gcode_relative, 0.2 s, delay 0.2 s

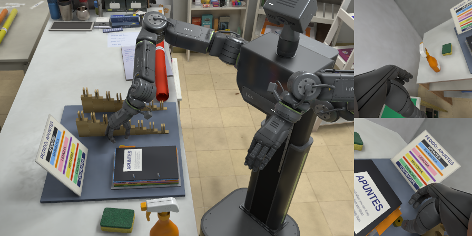R 565 -271 75, 2 1 -100, 94 -35 2, 33, tips 12 17 105, 20 62 105, 5 62 106, -8 34 55, -18 33 50. L 444 222 306, 0 0 -100, -100 0 0, 81, tips 13 10 103, 18 -89 104, 3 -90 105, -11 -90 102, -24 -88 86. Base. Camera 1038 564 990, -50 -56 -66, -75 66 1

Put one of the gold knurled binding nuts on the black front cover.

T1 G91 G1 X-1.7 Y-2.3 Z-3.7 A0.0 B0.3 C-1.7 S33.2
